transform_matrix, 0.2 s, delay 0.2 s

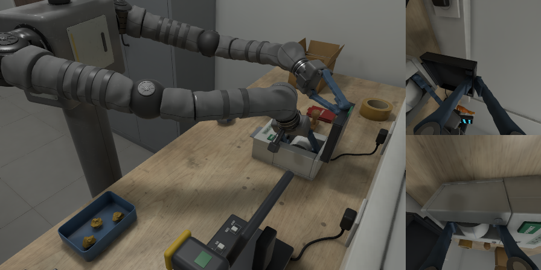R 783 54 53, 34 41 -85, -93 28 -24, 80. L 860 50 218, 67 -69 -28, 20 -19 96, 4. Camera 733 -728 617, -28 77 -58, 94 33 -1
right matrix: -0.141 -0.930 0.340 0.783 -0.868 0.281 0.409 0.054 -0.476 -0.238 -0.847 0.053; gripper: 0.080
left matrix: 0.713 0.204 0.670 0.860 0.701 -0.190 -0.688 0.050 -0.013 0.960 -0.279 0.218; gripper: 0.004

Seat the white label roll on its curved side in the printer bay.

right matrix: -0.139 -0.928 0.346 0.781 -0.869 0.282 0.406 0.053 -0.474 -0.244 -0.846 0.075
left matrix: 0.715 0.200 0.670 0.861 0.699 -0.203 -0.686 0.051 -0.001 0.959 -0.285 0.217; gripper: 0.000
